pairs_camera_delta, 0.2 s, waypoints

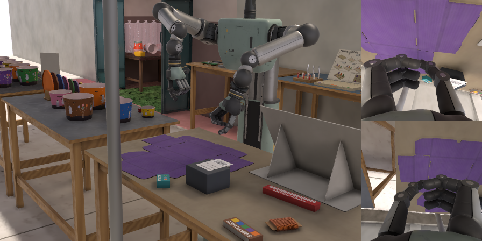R -24 -108 2029, 2 97 23, 79 12 -60, 0, tips 0 0 145, 23 11 108, 0 12 108, -23 11 108. L 166 43 1781, -37 92 13, 64 36 -68, 0, tips 0 0 145, 23 -11 108, 0 -11 108, -23 -11 108. Base. Camera 625, 1 -97 -25

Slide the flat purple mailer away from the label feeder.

R: position x=-44 y=+48 z=-8 rotation rx=-4.1 ry=+2.9 rz=-3.5 thumb thumb_x=+0 thumb_y=+0 thumb_z=+0 index index_x=+0 index_y=+0 index_z=+0 middle middle_x=+0 middle_y=+0 middle_z=+0 ring ring_x=+0 ring_y=+0 ring_z=+0 | L: position x=-6 y=+28 z=-20 rotation rx=+0.1 ry=-0.4 rz=-0.2 thumb thumb_x=+0 thumb_y=+0 thumb_z=+0 index index_x=+0 index_y=+0 index_z=+0 middle middle_x=+0 middle_y=-1 middle_z=+0 ring ring_x=+0 ring_y=+0 ring_z=+0 | base forward=+0 left=+0 turn_left=+0.0
